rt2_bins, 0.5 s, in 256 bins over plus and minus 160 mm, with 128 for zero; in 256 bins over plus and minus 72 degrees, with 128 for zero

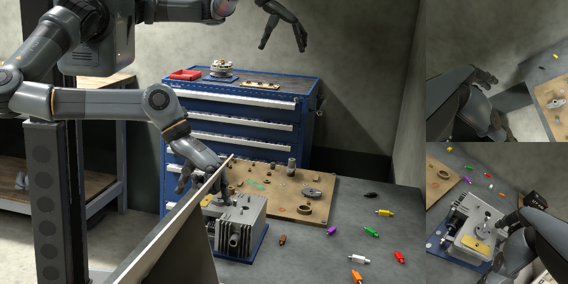R 438 -515 96, -1 0 -100, 93 -37 -1, 69, tips 17 -13 122, 29 101 125, 6 44 75, -13 41 66. L 606 -12 363, 0 0 -100, -100 0 0, 96, tips 17 13 122, 29 -106 123, 6 -107 125, -18 -107 121. Base. Camera 523 -1417 522, -7 95 -32, 99 9 4

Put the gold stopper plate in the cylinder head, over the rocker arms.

0 137 133 148 128 127 182 131 128 140 129 126 112 129 128 128 128 128 128 128 128 128 128 128 128 128 0 128 128 128 128 128 128 128 128 128 128 128 128 128 128 128
